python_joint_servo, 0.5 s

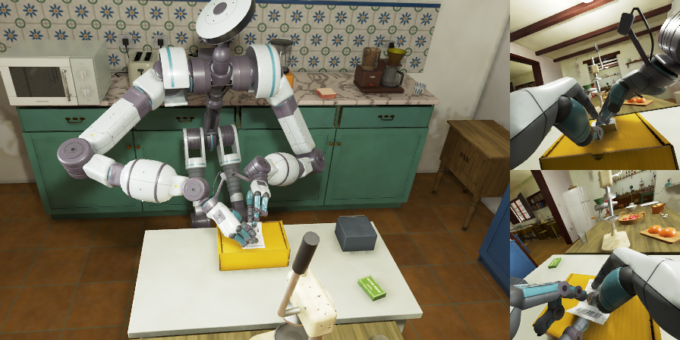R joints 82 51 -76 117 31 -38 100, 695 -15 96, 5 72 -69, 100 -6 0, 1, tips 25 42 152, 25 74 154, 9 54 89. L joints 38 29 -44 130 -30 -56 74, 645 2 119, 66 -34 -68, -74 -14 -65, 11, tips 21 -34 153, 24 -76 155, 9 -54 92. Torso joints 434. Base. Camera 1706 -340 1034, -81 26 -53, 28 96 4
right.servo_j([1.428, 0.893, -1.322, 2.042, 0.545, -0.660, 1.754])
right.gripper.move(0.001)
right.move_thumb(0.025, 0.042, 0.152)
right.move_index(0.025, 0.074, 0.154)
right.move_middle(0.009, 0.054, 0.089)
left.servo_j([0.667, 0.510, -0.762, 2.267, -0.517, -0.973, 1.294])
left.gripper.move(0.011)
left.move_thumb(0.021, -0.034, 0.153)
left.move_index(0.024, -0.076, 0.155)
left.move_middle(0.009, -0.054, 0.092)
torso.move(0.434)
base.move(0.000, 0.000, 0.000)

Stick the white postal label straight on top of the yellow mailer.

right.servo_j([1.425, 0.891, -1.323, 2.039, 0.539, -0.663, 1.754])
right.move_thumb(0.022, 0.043, 0.153)
right.move_index(0.024, 0.074, 0.154)
right.move_middle(0.009, 0.054, 0.087)
left.servo_j([0.688, 0.513, -0.763, 2.301, -0.417, -1.061, 1.245])
left.gripper.move(0.005)
left.move_thumb(0.023, -0.040, 0.154)
left.move_index(0.023, -0.076, 0.155)
